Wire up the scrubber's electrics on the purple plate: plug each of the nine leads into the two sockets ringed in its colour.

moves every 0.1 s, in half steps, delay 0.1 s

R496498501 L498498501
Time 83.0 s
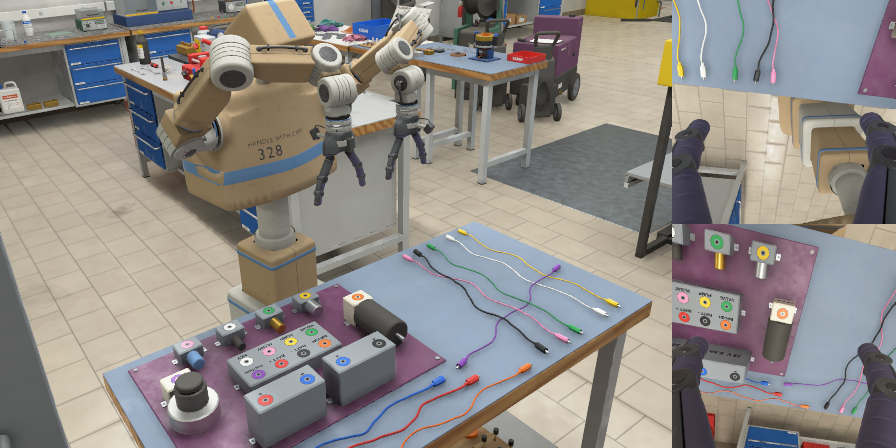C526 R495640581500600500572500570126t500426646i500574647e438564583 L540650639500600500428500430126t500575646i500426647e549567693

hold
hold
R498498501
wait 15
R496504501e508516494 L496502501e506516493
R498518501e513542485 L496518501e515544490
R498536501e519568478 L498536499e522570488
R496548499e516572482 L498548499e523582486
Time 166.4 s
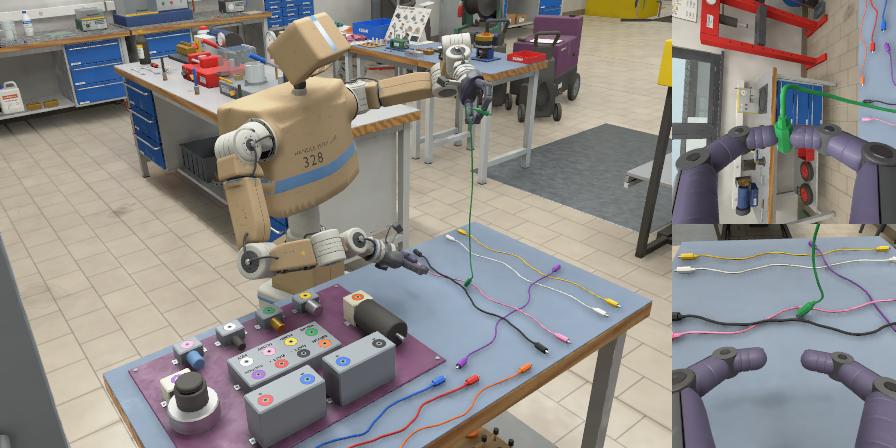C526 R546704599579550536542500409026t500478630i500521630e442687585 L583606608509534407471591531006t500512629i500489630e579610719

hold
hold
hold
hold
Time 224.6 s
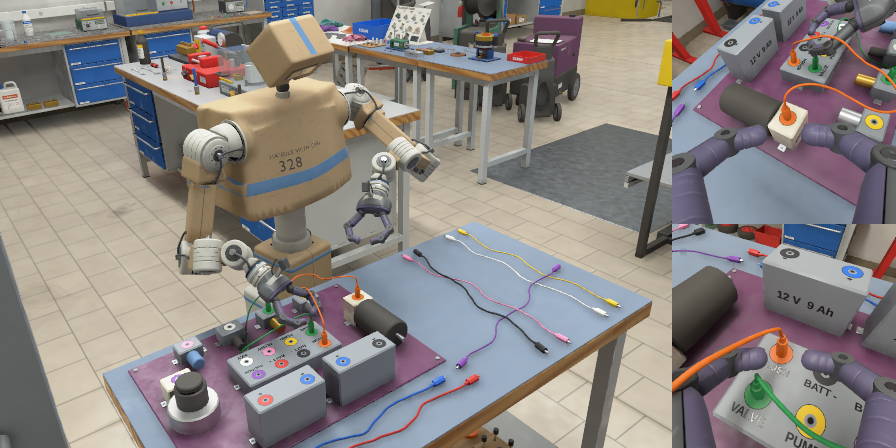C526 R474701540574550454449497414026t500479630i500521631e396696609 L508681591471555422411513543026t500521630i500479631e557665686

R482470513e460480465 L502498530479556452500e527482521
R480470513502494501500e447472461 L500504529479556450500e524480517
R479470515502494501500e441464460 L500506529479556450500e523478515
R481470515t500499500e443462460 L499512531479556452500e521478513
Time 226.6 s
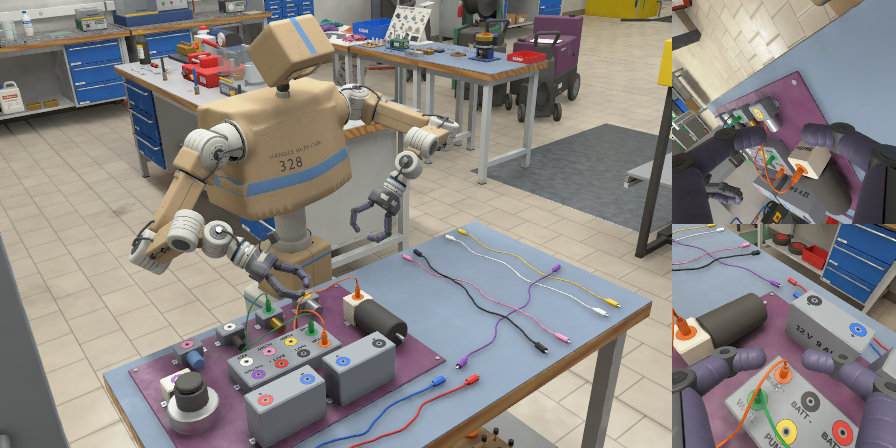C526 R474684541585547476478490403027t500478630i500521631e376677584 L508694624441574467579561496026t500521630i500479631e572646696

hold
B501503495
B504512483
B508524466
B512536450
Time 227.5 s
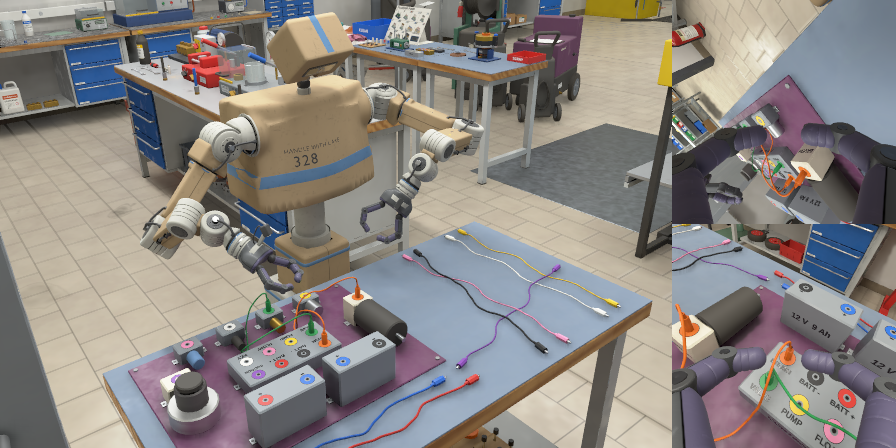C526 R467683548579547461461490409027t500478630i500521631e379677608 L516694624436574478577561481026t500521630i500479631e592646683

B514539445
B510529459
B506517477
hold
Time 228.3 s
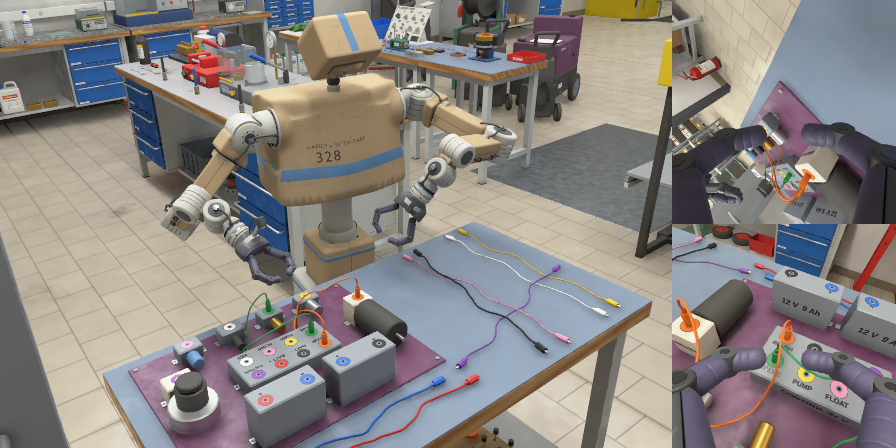C526 R461684556571547448445490417027t500478630i500521631e385677630 L522694621433574490573561468026t500521630i500479631e608646666

L506500508494510498500
R504494501500498500500 L508502515489522495500
R504490499498496501500 L515506527481540492500
R507488498498494501500 L520508537476556491500
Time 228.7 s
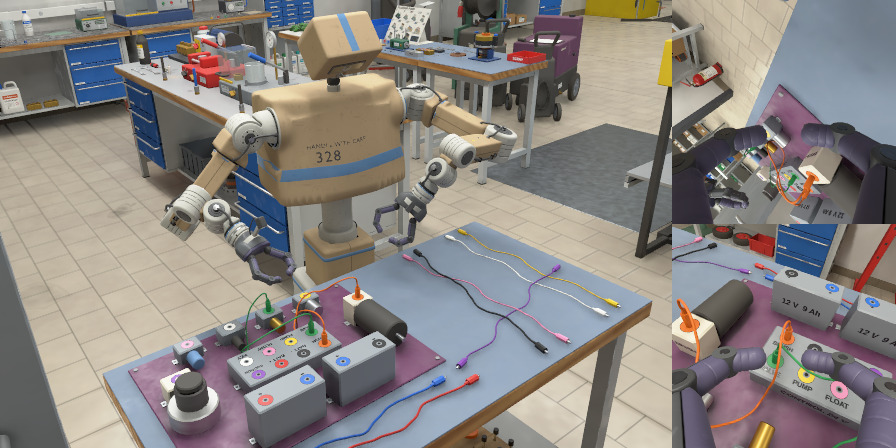C526 R461683555571547448446490417027t500478630i500521631e385677630 L523695623434575492571559461026t500521630i500479631e608645666

R507488498498494501500 L527512543472566490500
R507488498499492502500 L527510543469570491500
R507486498499492502500 L528510546469574493500
R506486500497492503500 L530510546471576493500
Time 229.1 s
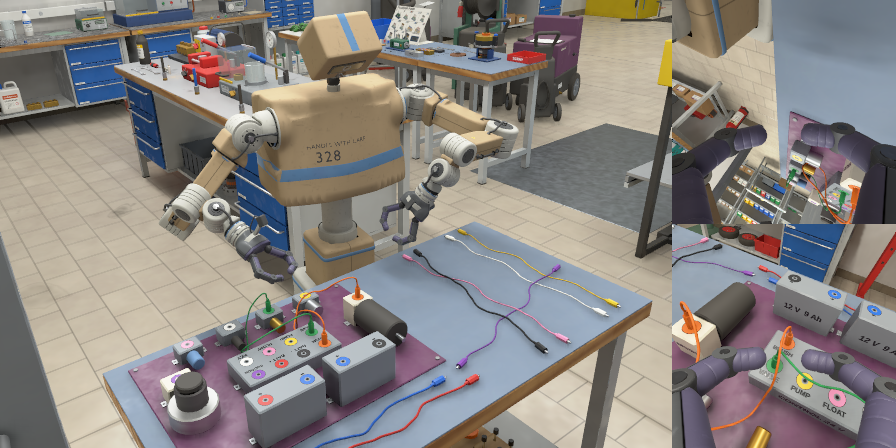C526 R462682554573547451450489414027t500478630i500521631e385675627 L528697631438578505550544425026t500521630i500479631e609641665

R506488500497492503500 L530510546474574497500e499458489
R506486500499492504500 L530510546475574499500e498452487
R504486499499492504500 L535514546477576501500
R504486501499492504500e491476483 L536518546480578503500
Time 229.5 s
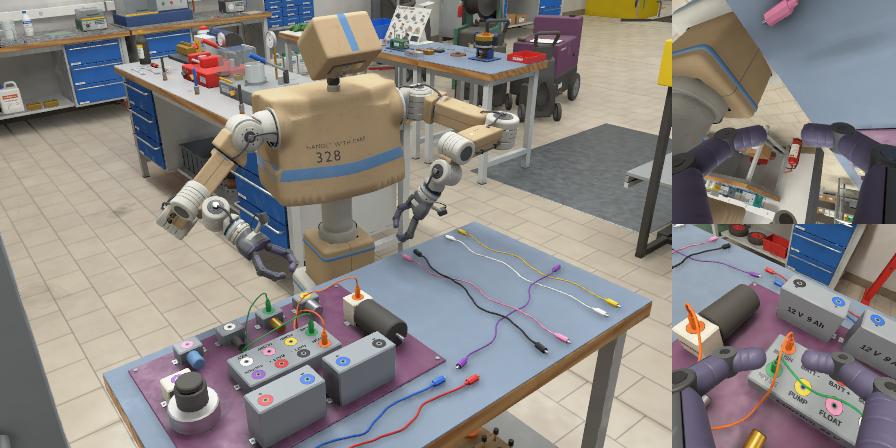C526 R464680554575548454455487412027t500478630i500521631e384672623 L534700640447582520504526403026t500521630i500479631e609634664

R504486501499490502500e486472483 L536522546482578503500e484468483
R504484499498490501500e488472484 L535524546482576503500e482468482
R504486499497492503500e494478484 L535528544484578506500e480476482
R504486501497492503500 L536528542487578509500
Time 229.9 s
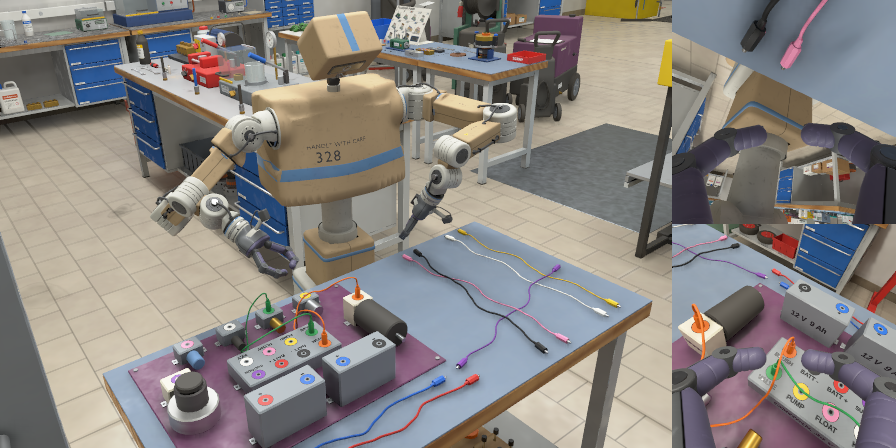C526 R464678553577549459461485409027t500478630i500521631e382667620 L541705649460585534453512413026t500521630i500479631e607628662

R503486503499492502500 L535530535489574509500
R503486503499494502500 L530530532491566508500
R503490503499496502500 L520528523494548507500
R503492503 L513524514497528503500
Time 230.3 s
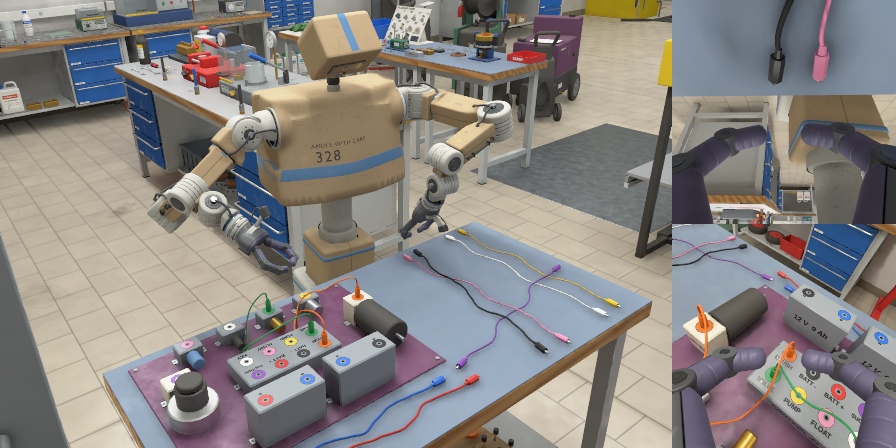C526 R465675553578550462466483408027t500478630i500521631e382664617 L549711657475586544415502447026t500521630i500479631e603626658

R501494502 L506516508498512501500
hold
hold
hold
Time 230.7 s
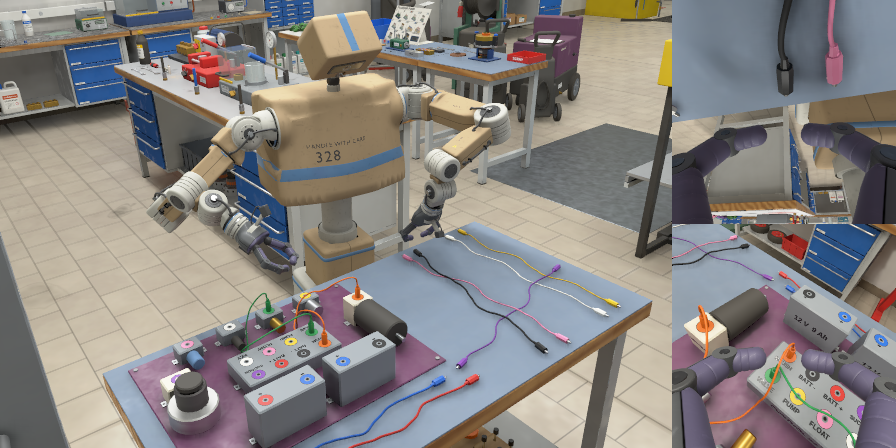C526 R465675553578550463467483407027t500478630i500521631e382663616 L550715658479586546409500458026t500521630i500479631e601628657

L498506508
L494516515
L490530520
L490540520
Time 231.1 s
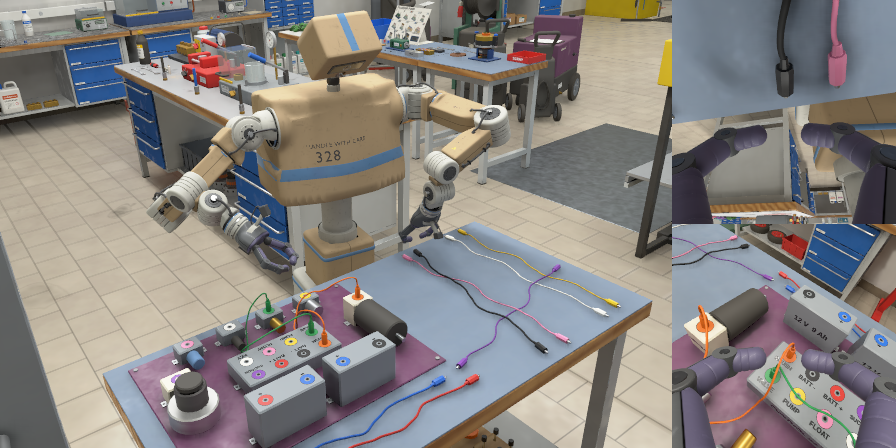C526 R465675553578550463467483407027t500478630i500521631e382663616 L549717660479587546409500458026t500521630i500479631e601629657

L494548515
L499546502
L509532484
L516510467
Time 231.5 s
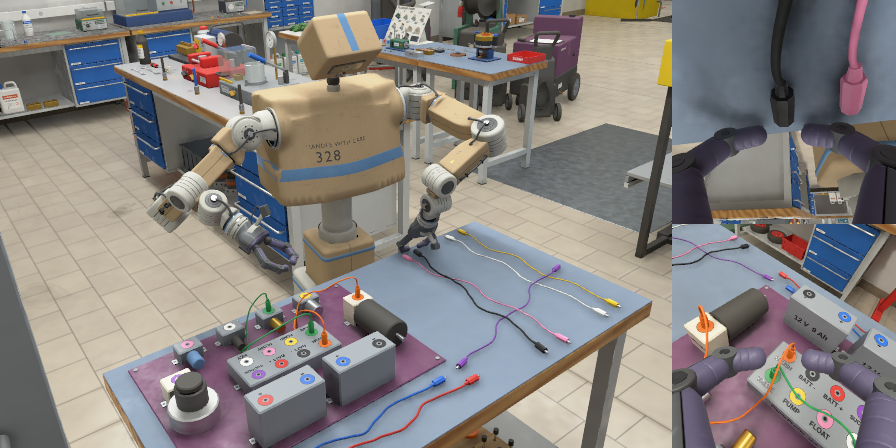C526 R465675553578550463467483407027t500478630i500521631e382663616 L548727661479586546409500458026t500521630i500479631e599636656

L517502470
L512502481
L507502492i500499500
hold
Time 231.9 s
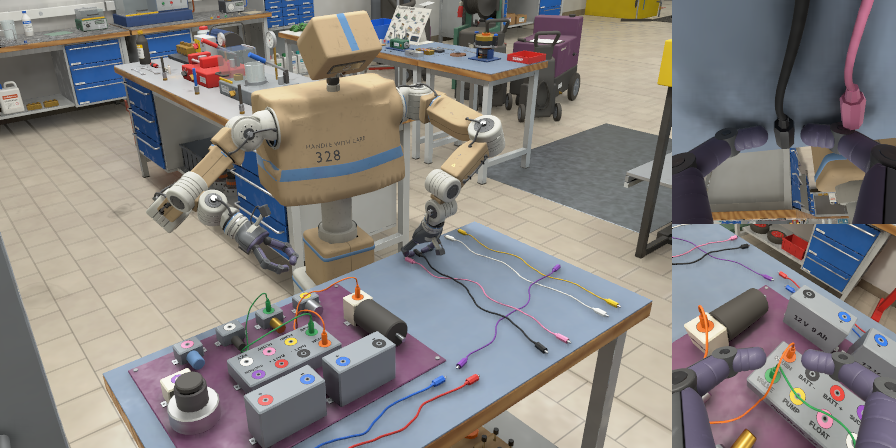C526 R465675553578550463467483407027t500478630i500521631e382663616 L551727656479586546409500458025t500521630i500480630e597636655

Lt500501501
L502500501i500498501
Lt500496501i500503501
Li500504501
hold
Lt500497501i500504501
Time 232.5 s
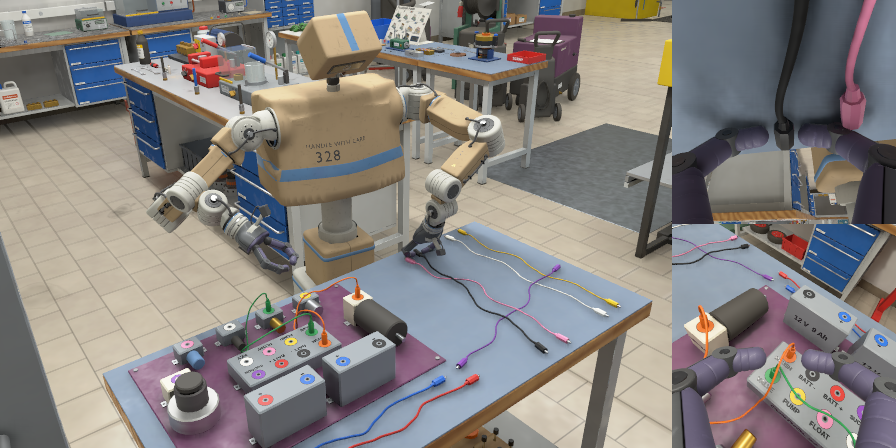C526 R465675553578550463467483407027t500478630i500521631e382663616 L551728655479586546409500458020t500518629i500481630e597635655

Li500504501
Lt500498501i500504501
Lt500497500i500505500
Lt500498498i500506497
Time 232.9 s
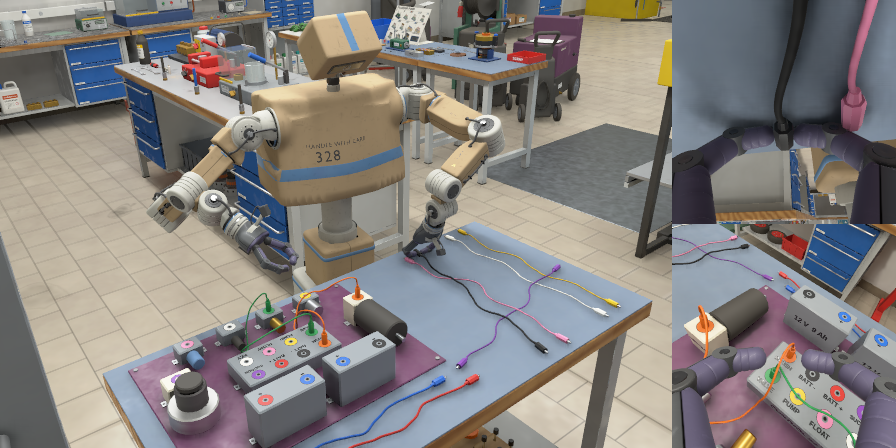C526 R465675553578550463467483407027t500478630i500521631e382663616 L551727655479587546409500458013t500515630i500486630e597635655

Lt500489492i500519487
Lt500481485i500530475
R503498503 L499496502t500480485i500530474
R510500507498498499500 L504484495498500501500
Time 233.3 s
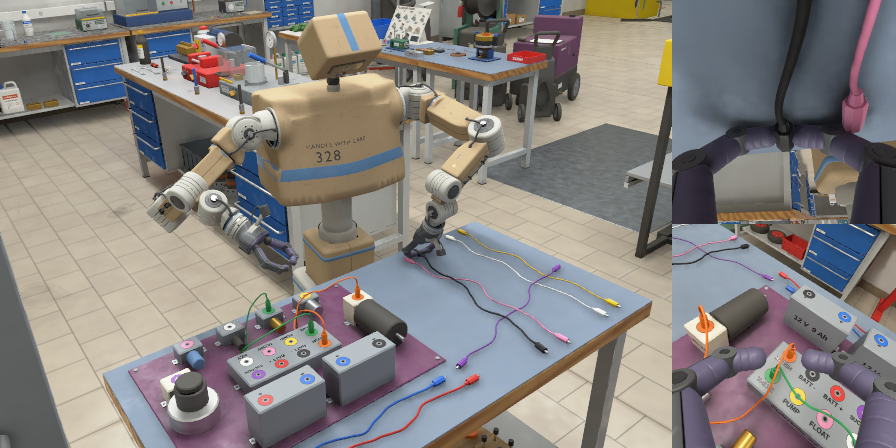C526 R465675553578550463467483407027t500478630i500521631e382663616 L551728655479587546409500458010t500514628i500488629e597636655

R523504513499496498500 L505466485495502503500
R543510525499492496500 L506434473490508507500t500484489i500527480
R559516532502490494500 L503406461482514511500t500487491i500523484
R570520539502490492500 L500388456475520515500t500490494i500518489
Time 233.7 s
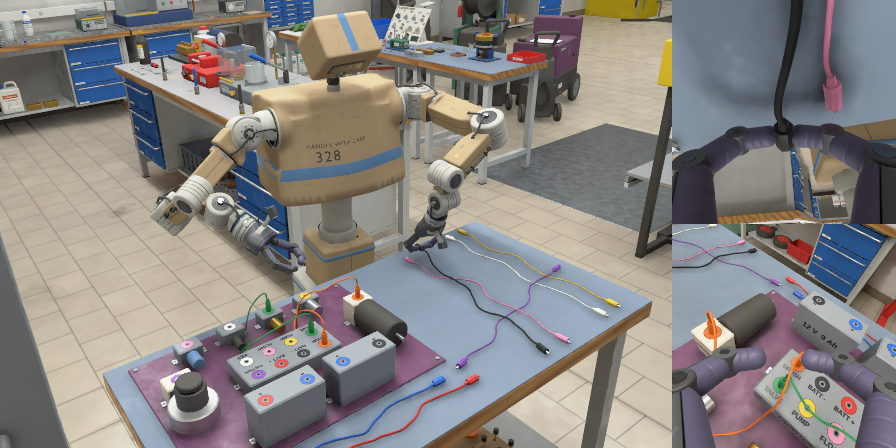C526 R471677556580549466470484406027t500478630i500521631e384666616 L552719650478588542408495462009t500513628i500487629e599631655

R573520542500490492500 L495386459472524517500t500489493i500520487
R573520544500488492500 L495382461468526516500t500487491i500523484
R573518544502488494500 L495378459465524513500t500484490i500526481
R570518546504490495500 L499382460464522508500t500482487i500528477e511422534
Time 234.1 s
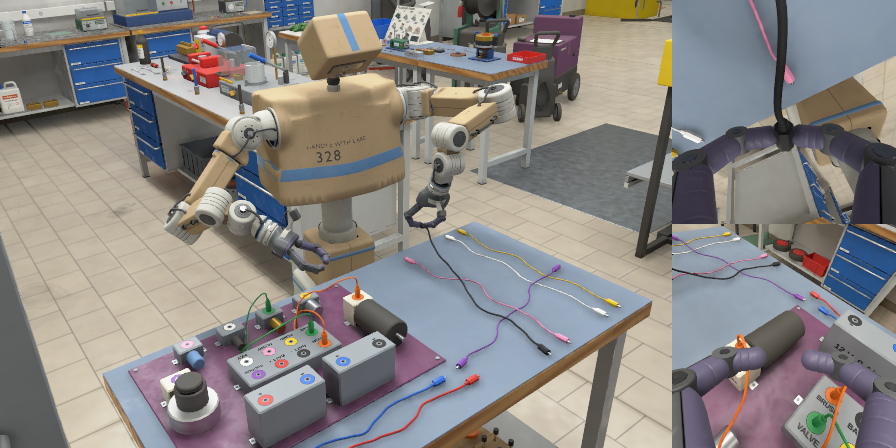C526 R486682564585544473477486404027t500478630i500521631e391673616 L551695641474593526404479480009t500514628i500488629e604614660

R571518548503490497500 L499380460464520508500t500480485i500531473e509422540
R571518550503490497500 L504380459461518505500t500479484i500532472
R569518549501492496500 L505382460459514505500t500477483i500534470
R568520551503492497500 L510382457458510502500
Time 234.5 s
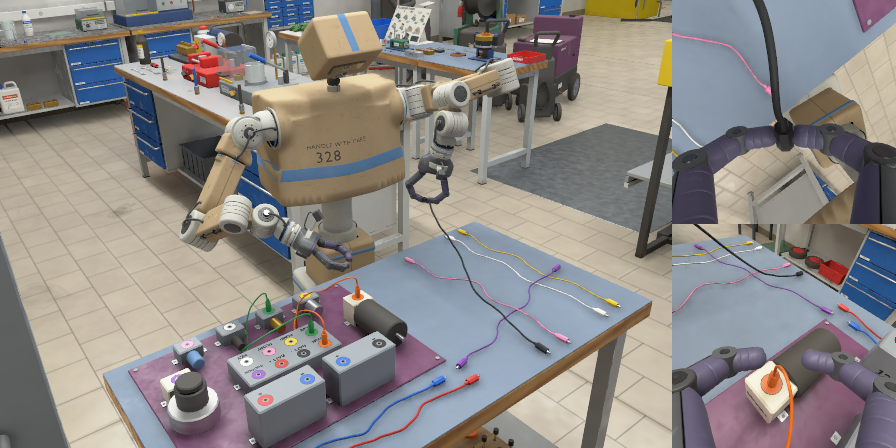C526 R501686574588543480483489402027t500478630i500521631e400679616 L551671631472596503404472501009t500513629i500488630e607599669

R566522553504492499500 L515386456456508502500
R566524553504492501500 L517384455451506502500
R564530552505494504500 L517382457449506502500
R560534553507494506500 L514384467452506499500
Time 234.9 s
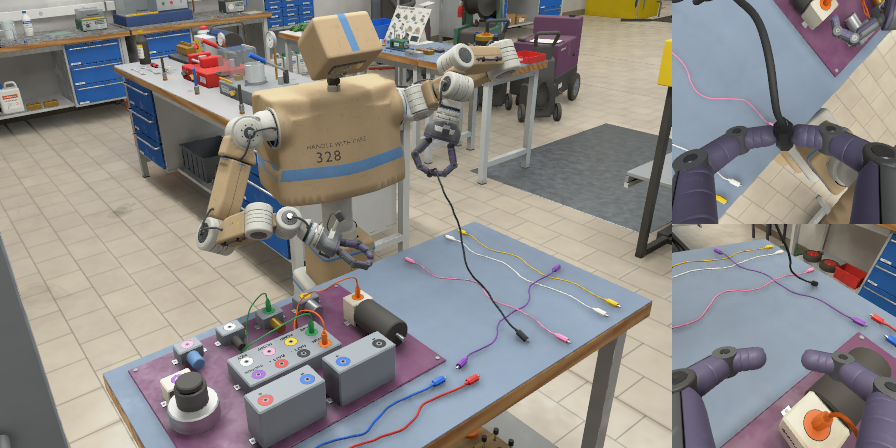C526 R515691584589543486488491401027t500478630i500521631e410685618 L554647621470592474405473515009t500513629i500487630e610589680

R556538552507496506500 L507382475452510494500
R549540548508498507500 L495392490454518486500e497464547
R540538543508500507500 L487406502458522479500
R528530533507500506500 L485434508470520481500
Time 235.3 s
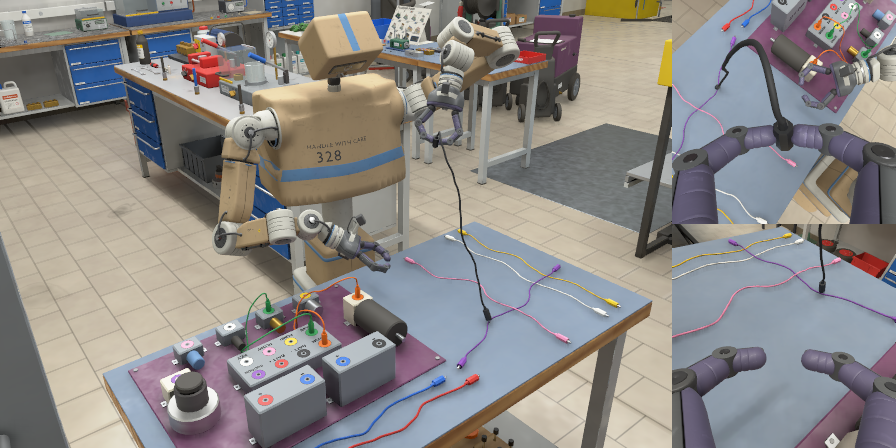C526 R526700594587548491491497400027t500478630i500521631e420690622 L555625616472581448406487531009t500513629i500487630e611582690

R517520522505500504500 L488460507479514486500
R506508508 L494482505
R501500502
L498498501500500500500t500480485i500532473
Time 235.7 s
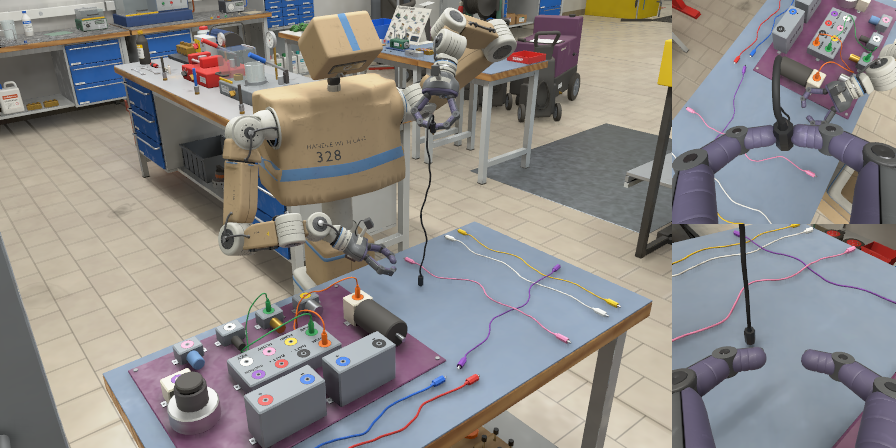C526 R529704598586550492491499400027t500478630i500521631e423691625 L554617617474576441408499540009t500513629i500487630e609578695

L498498501t500483489i500528479
Lt500486492i500524484
Lt500490494i500519488
L498498501
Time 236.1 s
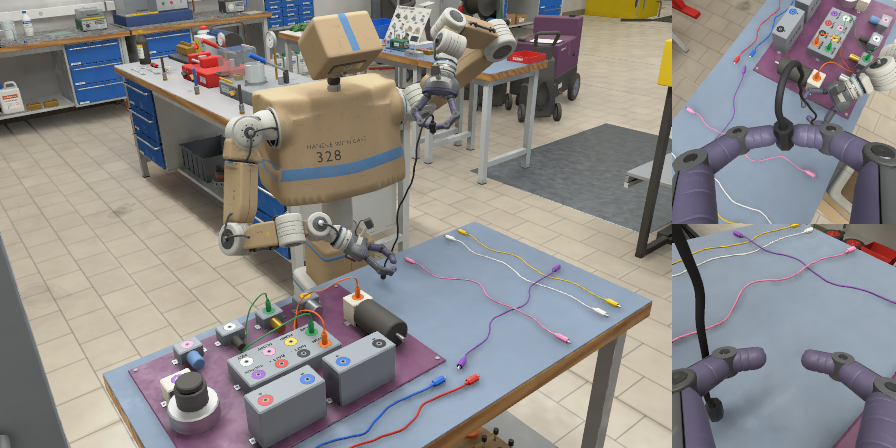C526 R529704598586550492491499400027t500478630i500521631e424691625 L554617617474576441408499540009t500513630i500488631e609578695

R498498499
hold
hold
L497498503
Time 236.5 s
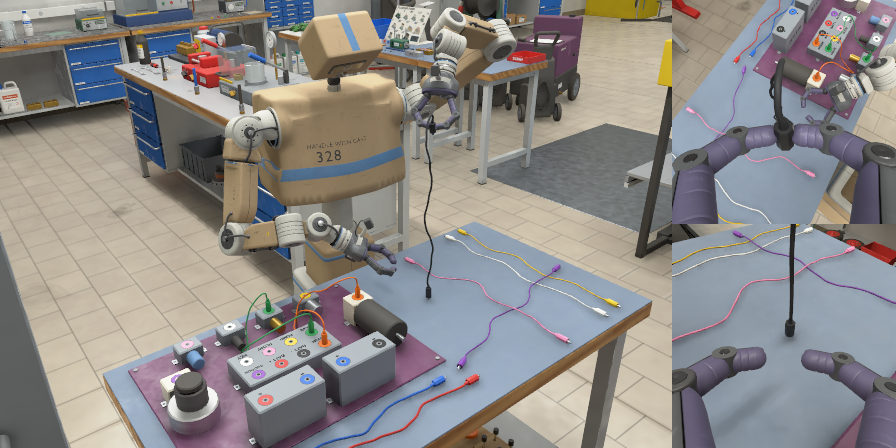C526 R529704598586550492491499400027t500478630i500521631e423691624 L553617616474576441408499540009t500513630i500488631e609578694

hold
hold
hold
hold
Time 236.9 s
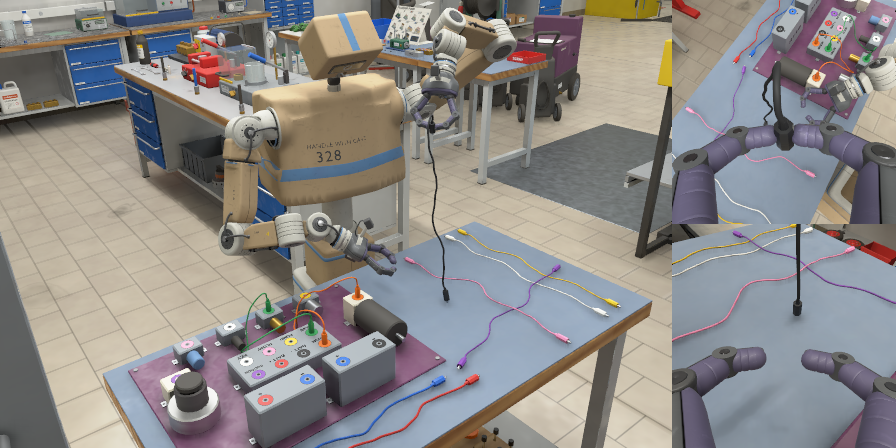C526 R529704598586550492491499400027t500478630i500521631e423691624 L553617617474576441408499540009t500513630i500488631e609578694

hold
hold
hold
hold
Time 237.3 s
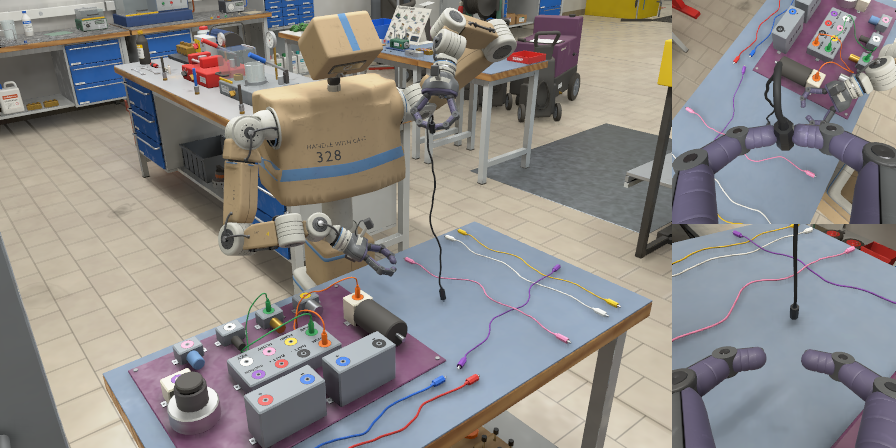C526 R529704598586550492491499400027t500478630i500521631e423691624 L553617617474576441408499540009t500513630i500488631e609578694

hold
hold
hold
hold
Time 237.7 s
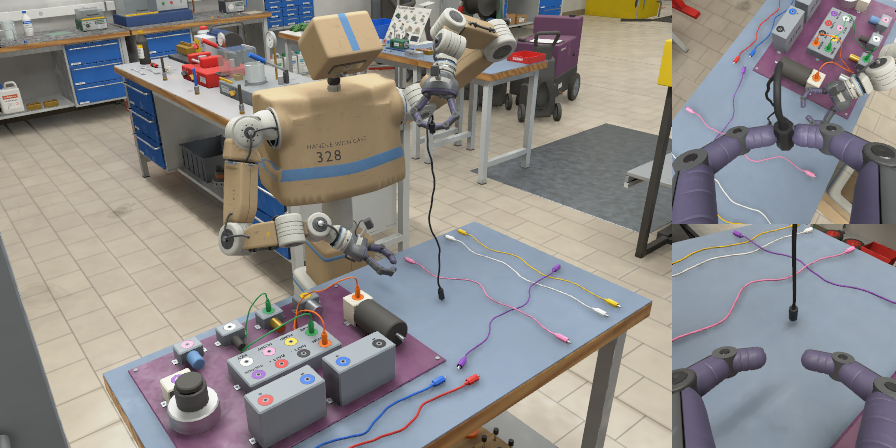C526 R529704598586550492491499400027t500478630i500521631e423691624 L553617617474576441408499540009t500513630i500488631e609578694

hold
R511506497
R527516493
R545528488498500501500
R558534486495500503500
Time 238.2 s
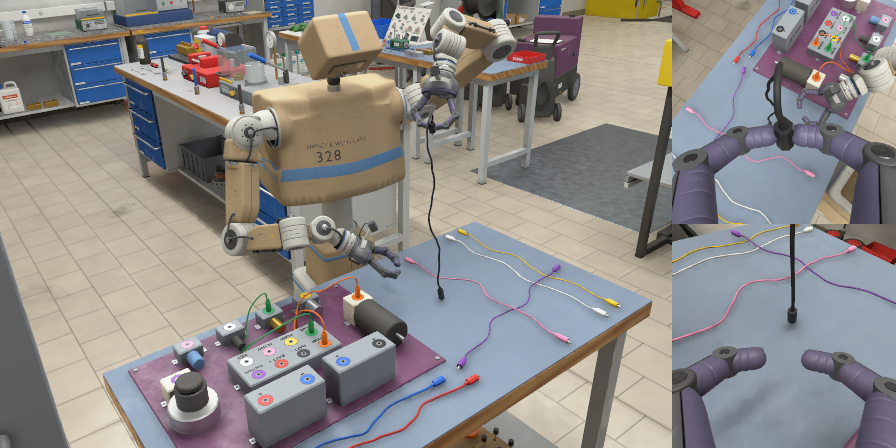C526 R533706596586550492491499400027t500478630i500521631e426692625 L553617617474576441408499540009t500513630i500488631e609578694

R565538484
R567538484494502500500
R565538486494502500500
R564538488
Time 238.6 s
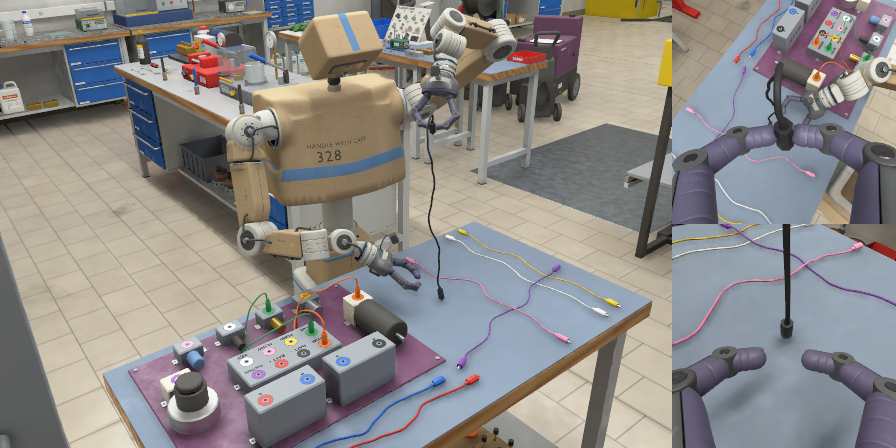C526 R546714593586550490491496400027t500478630i500521631e436692625 L553617617474576441408499540009t500513630i500488631e609578694

R557534490 L498496501
R548526493498500499500
R533516495
R518510497
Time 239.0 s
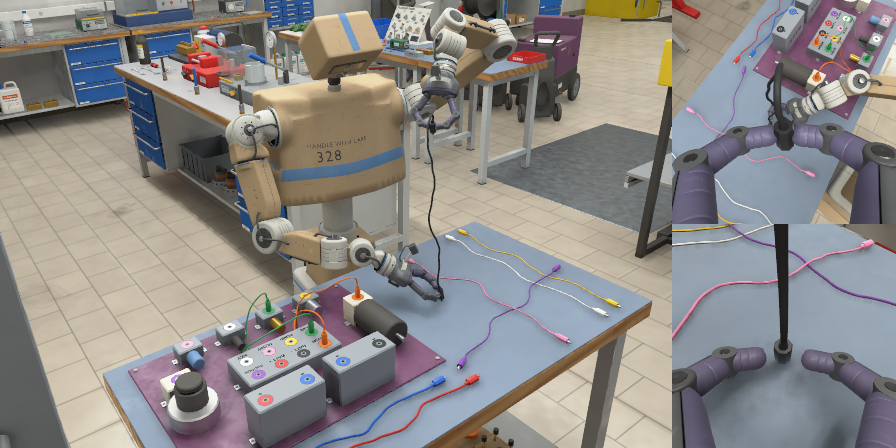C526 R558721591586550490491495401027t500478630i500521631e447690625 L553617617474576441408499540009t500513630i500488631e609578694

R506504500
hold
hold
hold
Rt500505500i500495500
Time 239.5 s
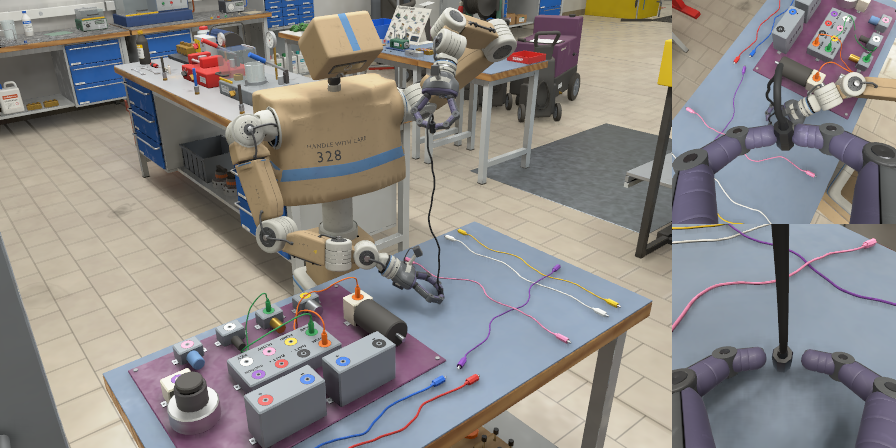C526 R560722591586550490491494401027t500478630i500521631e449689624 L553617617474576441408499540009t500513630i500488631e609578694

hold
Rt500505500i500495500
Rt500503500i500495500
Rt500502500i500495500
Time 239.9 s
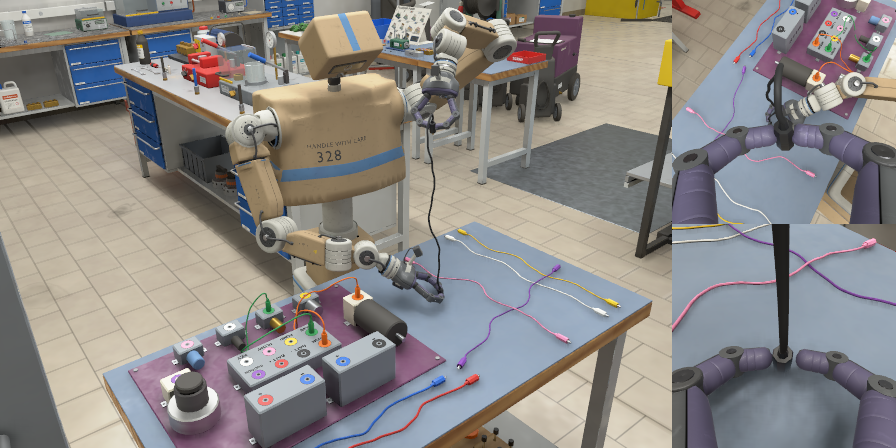C526 R560722591586550490491494401017t500483630i500516630e449689625 L553617617474576441408499540009t500513630i500488631e609578694

Rt500503500i500495500
Rt500501500i500498500
Rt500508495i500487492
Rt500517488i500474480
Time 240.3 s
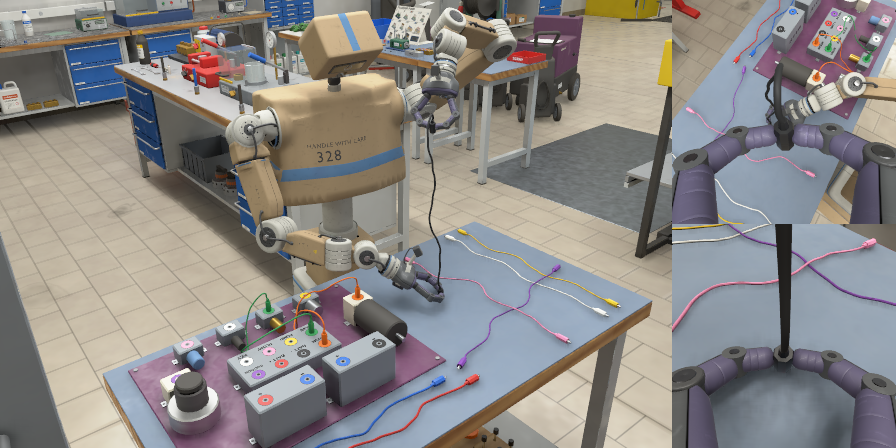C526 R560722591586550490491494401012t500485631i500513631e449689624 L553617617474576441408499540009t500513630i500488631e609578694

Rt500522481i500467469
R500488500t500521483i500468471 L502498501
R502472499499500502500t500523483i500466470 L514498496498496499500
R503448490498496506500 L535498487498488501500
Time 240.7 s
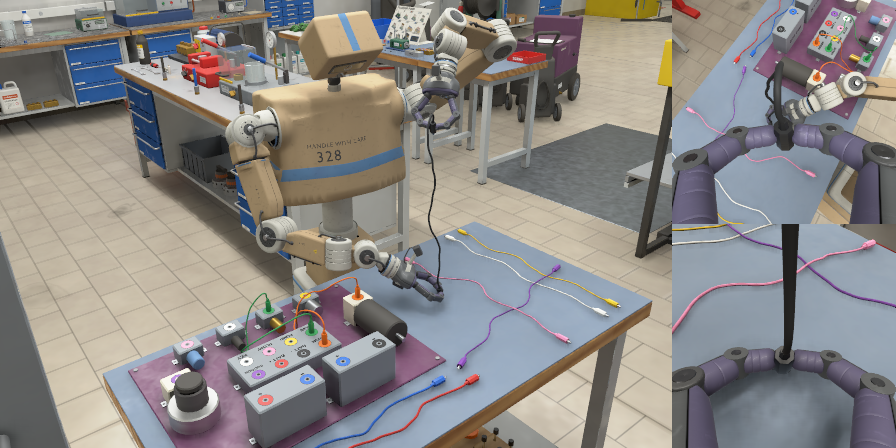C526 R560721590586550490491494401009t500487629i500512630e449689624 L554617616474576441408499540009t500513630i500488631e609578695

R503424476492492512500 L563500479498480506500
R502410457484488518500i500466469 L579508471498476506500
R500408444479488521500 L586518463498472506500
R494406436478488519500 L578528454499472504500t500488493i500521485
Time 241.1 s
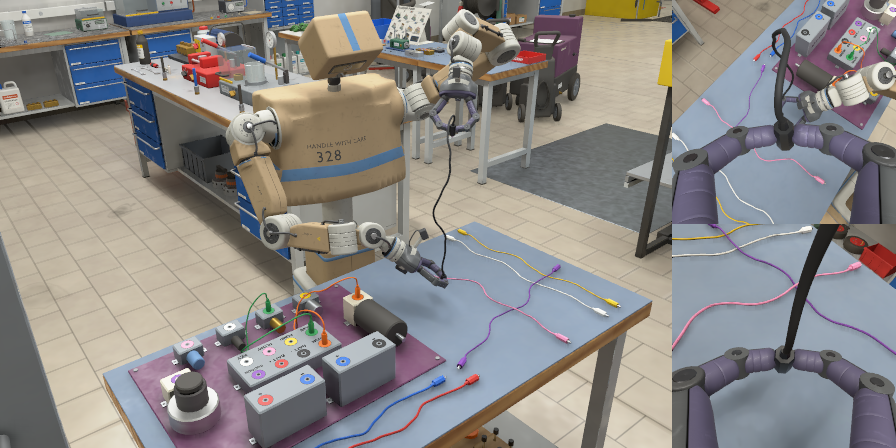C526 R561707584581557490498486401009t500487629i500512630e454683617 L568619611480575437404497527009t500513630i500488631e612582696

R488404434479492515500 L568538447499472502500
R484402439483494509500 L551548440501476498500t500486492i500524482
R483396445484498504500 L539558430501476498500t500483489i500527478
R484398449487500500500 L526560426499478498500t500481487i500530474
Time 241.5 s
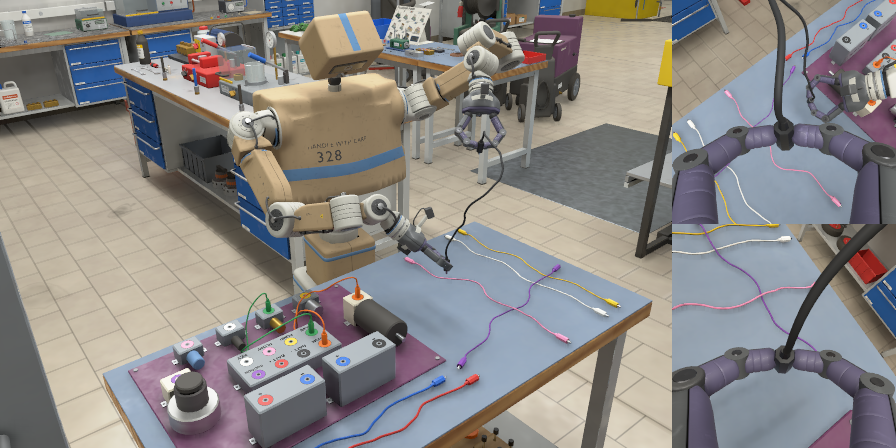C526 R559688571577563486505473404009t500487629i500512630e460668604 L582628600490575434401495509009t500513630i500488630e614586692

R484402454488500497500 L514558425497482497500t500479485i500532471
R487422465493500496500 L505546439495486496500t500477483i500534467e481516451
R488444476495500496500 L500530456494490498500
R493468490496500499500 L498512479
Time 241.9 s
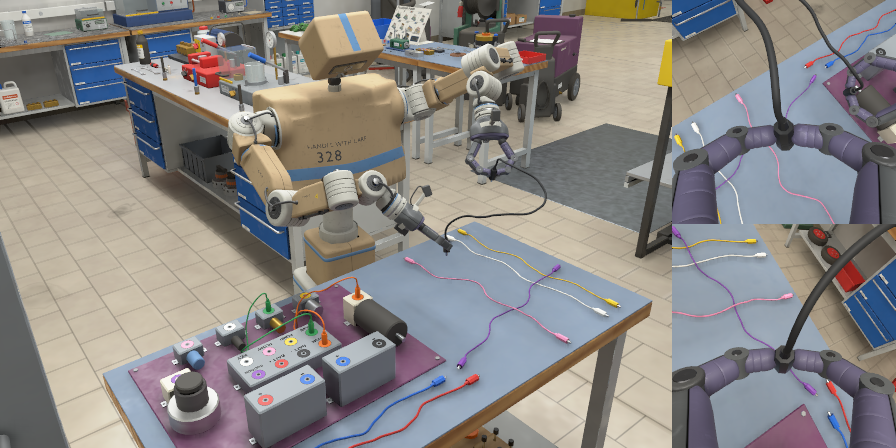C526 R557671562578560482504466406009t500487629i500512630e461657598 L586639585500574433400496497009t500513630i500488630e611590681

R497484497 L496504493496498499500t500479484i500533469
R498494501 Lt500482487i500530474
Ri500465468 Lt500485490i500526480
Lt500488493i500522485
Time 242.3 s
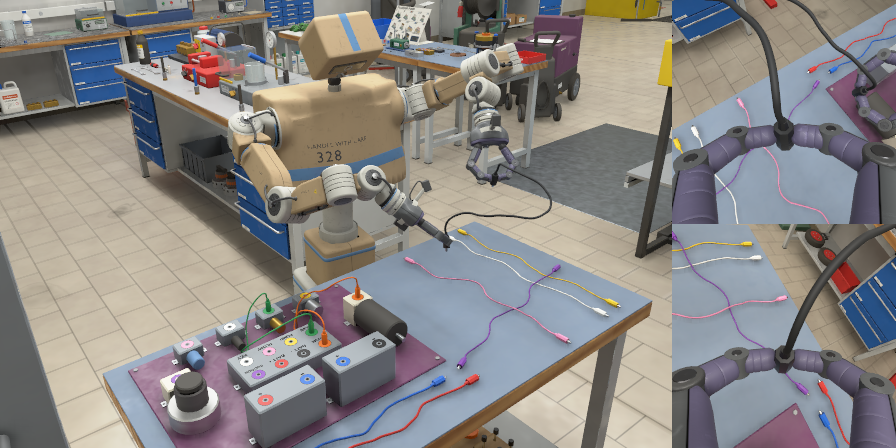C526 R556668561578560481504465406009t500487629i500512630e461654596 L586640583501573432400497495009t500513630i500488630e611591679

Lt500490494i500519486
hold
R497498503 L495496503
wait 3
B501498496
B502493483
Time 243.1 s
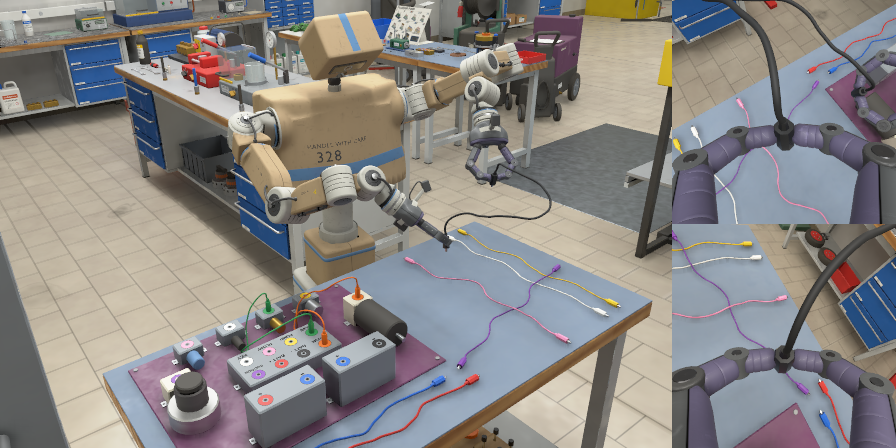C526 R556668561578560481504465406009t500487629i500512631e461655596 L586640583501573432400497495009t500514630i500488630e610591679

B504485466
B507477450
L490496497 B508471438
B509467431
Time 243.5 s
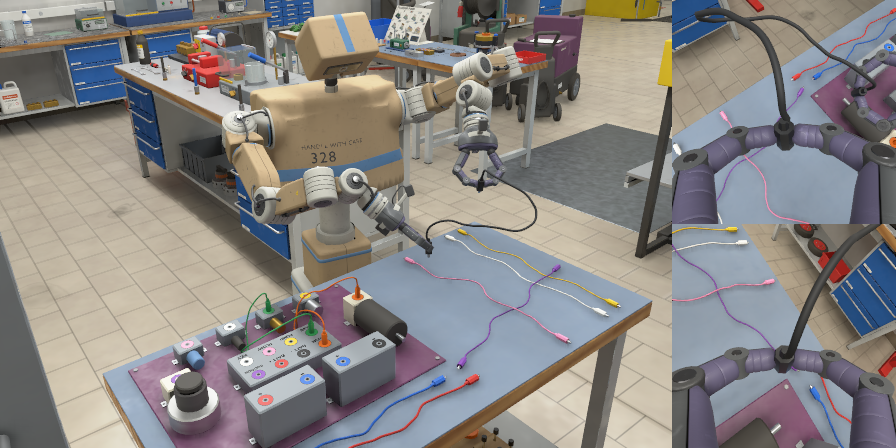C526 R541668552576560474496465406009t500487629i500512631e449655595 L572640573495573432400497504009t500514630i500488630e604591665

B508467431
B508471438
B507476447
B505483463
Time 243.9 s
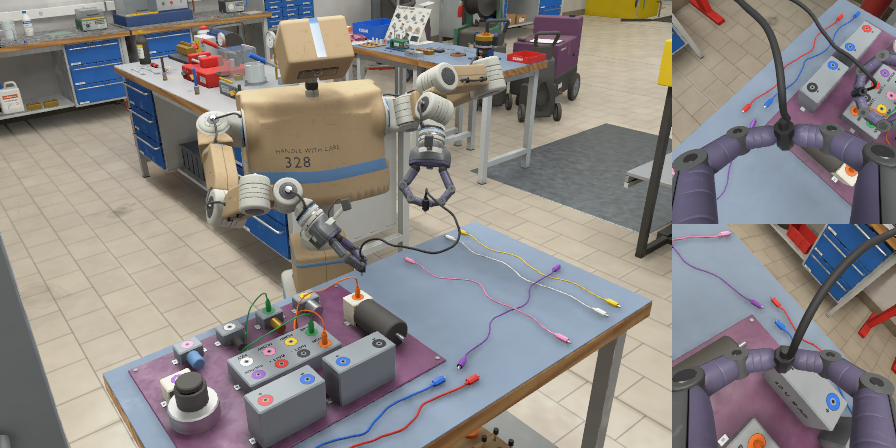C526 R502668537570560461478465409009t500487629i500512631e421655597 L537640551482573434403497523009t500514630i500488630e587591636

Rt500522484i500466467 B502491480
hold
hold
hold
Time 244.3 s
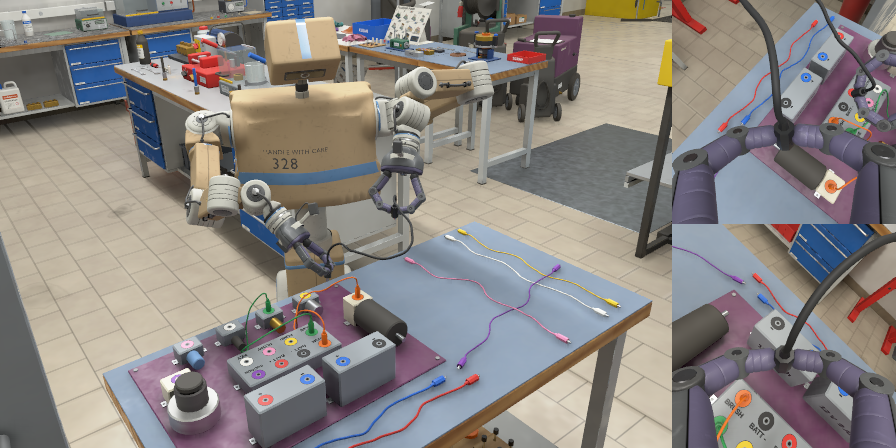C526 R488668534567560456472465411009t500487629i500512631e411655599 L523640545478573435404497529009t500514630i500488630e580591626

hold
hold
hold
hold
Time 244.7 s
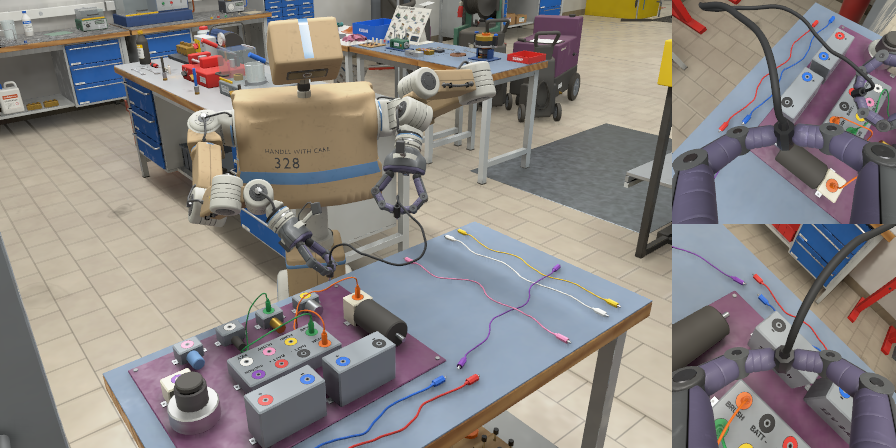C526 R488668534567560456472465411009t500487629i500512631e411654599 L524640545478573435404497529009t500514630i500488630e579591626

hold
hold
hold
R493506496502502501500 L495506490498498499500
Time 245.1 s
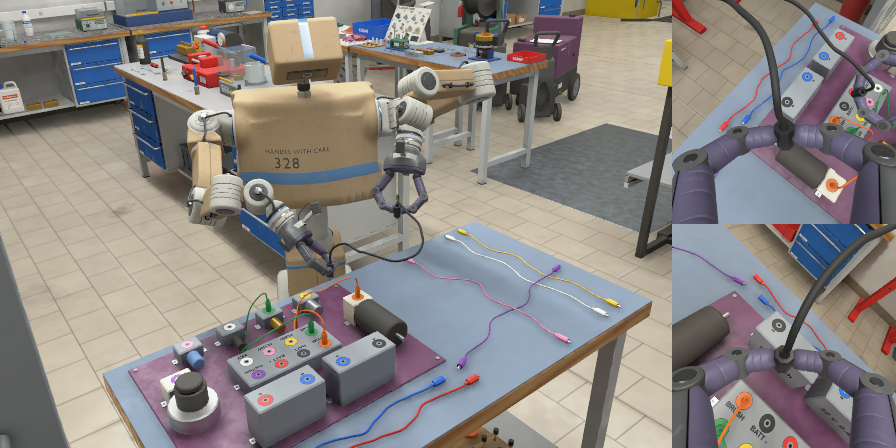C526 R489668534567560456472465411009t500487629i500512631e411655599 L524640545478573435404497529009t500514630i500488630e580591627

R488516490504506501500 L488518476496494501500
R482534482508508502500 L479536450495488503500
R477550479512508503500 L470550431493482504500
R473554484516506496500 L469566420487478502500t500488493i500521485
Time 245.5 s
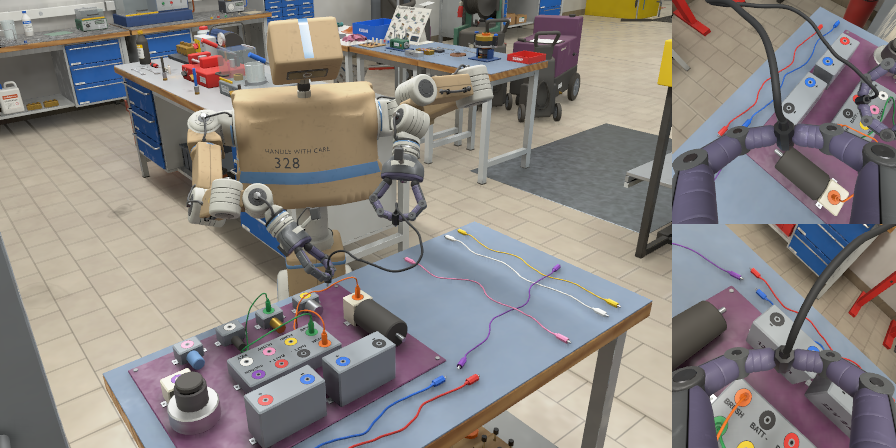C526 R487672531565562456470467410009t500487629i500512631e411655599 L522644540480571433403496525009t500514630i500488630e576593623

R472554490517504491500 L471578423484476499500t500486492i500524482
R473552494517502491500 L474590434487478500500t500483489i500527478
R473552494515502492500 L476596447489480501500t500481487i500530474
R473552498515504484500 L481604457488478499500t500479485i500532471
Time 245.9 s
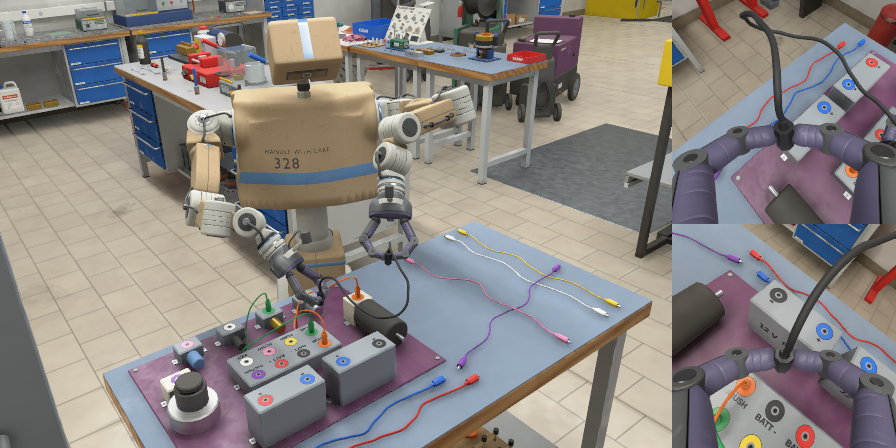C526 R482684528566564461466479408009t500487629i500512631e409656600 L517660523490566426401497510009t500513630i500488630e564603613

R475550501516506475500 L485604466482478497500t500477483i500534467
R473550498511506470500 L486594471476480495500
R476552495507508469500i500466466 L486582475472484496500
R481544494502508478500 L491554483478490496500
